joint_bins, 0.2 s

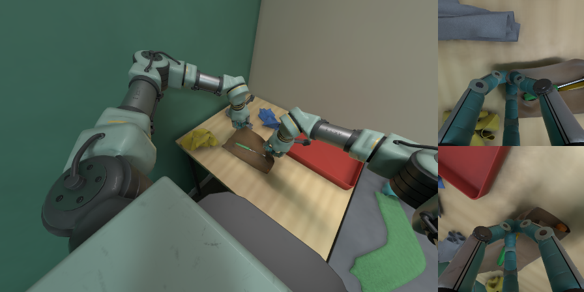R joints 88 -3 -105 74 -125 77 62, 558 119 62, 26 12 -96, -96 3 -26, 0, tips 0 -1 147, 3 9 147, -13 6 144. L joints 96 51 -113 95 -120 69 -37, 581 321 82, 30 -1 -95, 36 -92 13, 0, tips 0 6 148, 8 -6 149, -6 -3 148. Torso joints 360. Base. Camera 86 52 590, 49 41 -77, 64 -77 0

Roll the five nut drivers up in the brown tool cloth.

131 127 128 131 126 128 128 4 128 128 128 128 128 128 128 128 128 131 131 129 131 127 127 126 7 128 128 128 128 128 128 128 128 128 128 128 128 128
